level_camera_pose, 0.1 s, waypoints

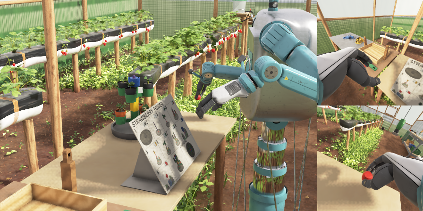R 218 650 2245, -34 93 15, 39 0 92, 27, tips 15 25 124, 21 68 125, 4 67 125. L 153 409 1250, -43 77 48, 75 0 67, 53, tips 15 -13 124, 21 -81 125, 4 -81 125. Base. Camera 1520, 0 30 95, 100 0 0
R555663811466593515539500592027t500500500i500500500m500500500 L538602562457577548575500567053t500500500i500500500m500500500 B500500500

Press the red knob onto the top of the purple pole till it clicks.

R548657810465593513535500594013t501512497i500493498m500495498 L538602562457576548575500567053
